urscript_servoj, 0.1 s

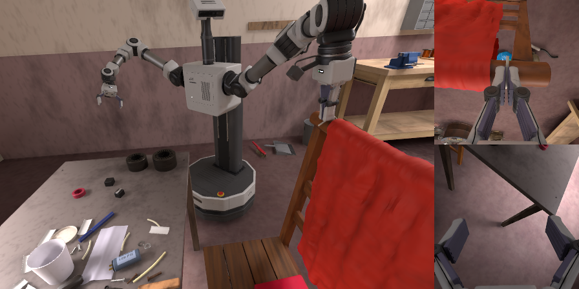R joints 165 59 116 -10 -29 74, 511 -332 882, 42 66 -63, 90 -19 39, 96. L joints 155 49 44 -51 -100 106, 428 736 1026, -10 7 -99, -63 -78 0, 2. Torso joints 463. Camera 974 845 1220, -66 -58 -48, -64 77 -4
servoj([2.8754, 1.0272, 2.0306, -0.1783, -0.5112, 1.2830]) # right
rq_move(0) # right
servoj([2.7025, 0.8602, 0.7681, -0.8821, -1.7384, 1.8582]) # left
rq_move(251) # left
set_torso([0.463])

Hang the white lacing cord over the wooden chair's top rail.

servoj([2.7077, 0.8632, 0.7742, -0.8817, -1.7333, 1.8623]) # left
rq_move(218) # left
